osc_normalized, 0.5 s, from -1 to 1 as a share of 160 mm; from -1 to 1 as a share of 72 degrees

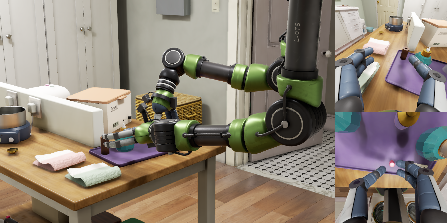R 525 -144 47, -1 -5 -100, -21 -98 5, 22, tips 0 -20 145, 12 19 147, -12 19 147. L 599 36 94, 96 -16 -24, -17 -99 0, 77, tips 0 48 145, 12 -46 147, -12 -47 146. Base. Camera -58 1262 532, 37 -89 -26, -93 -37 -1

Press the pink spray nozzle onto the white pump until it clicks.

[-0.003, 0.002, -0.093, 0.001, -0.003, -0.003, 0.66, 0.000, 0.007, 0.000, 0.000, -0.007, 0.000, 0.000, -0.007, 0.000, 0.000, 0.000, 0.000, 0.000, 0.000, 0.000, -0.24, 0.000, 0.000, 0.000, 0.000, 0.000, 0.000, 0.000, 0.000, 0.000, 0.000, 0.000, 0.000]
